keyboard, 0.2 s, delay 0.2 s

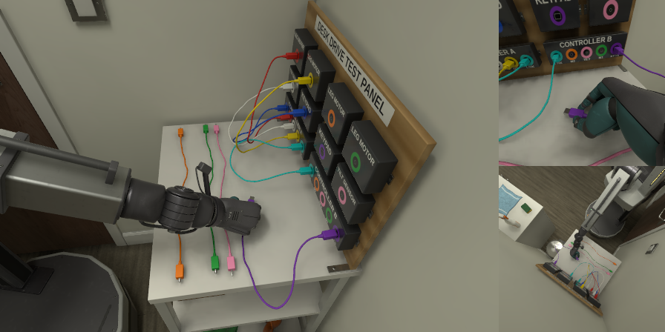R 13 616 448, 14 74 65, 96 6 -26, 0, tips 15 36 122, 16 63 122, 7 32 75, -8 28 68, -17 30 59. Base. Camera 644, 2 72 69, 100 -2 0

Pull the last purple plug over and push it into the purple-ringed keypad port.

> d15 r21 s5 e7 j1 ring 0 0 -1 little 0 0 -1
